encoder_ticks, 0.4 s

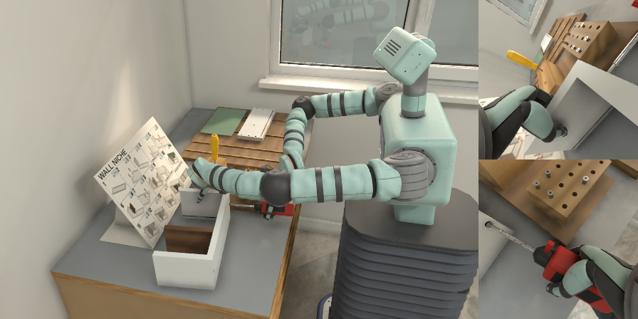R joints 82 27 -88 103 80 -80 -139, 434 67 41, 26 72 -64, 6 -67 -74, 11, tips 9 24 105, 23 53 101, 4 43 92. L joints 86 32 -84 47 137 -51 -55, 663 70 85, 23 2 -97, -16 99 -2, 11, tips 4 -23 103, 19 -46 105, 5 -47 106. Torso joints 243. Base. Camera 254 1094 912, 22 -82 -52, -97 -25 -2
2979,2357,1050,3224,2961,1134,463,11,9,24,105,23,53,101,4,43,92,3022,2411,1095,2588,3603,1465,1422,11,4,-23,103,19,-46,105,5,-47,106,243,0,0,2048

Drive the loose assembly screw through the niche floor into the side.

2976,2362,1060,3211,2960,1153,428,0,18,58,92,18,36,94,5,29,83,3026,2428,1082,2635,3585,1485,1445,0,18,-66,79,15,-26,94,3,-24,91,243,0,0,2048
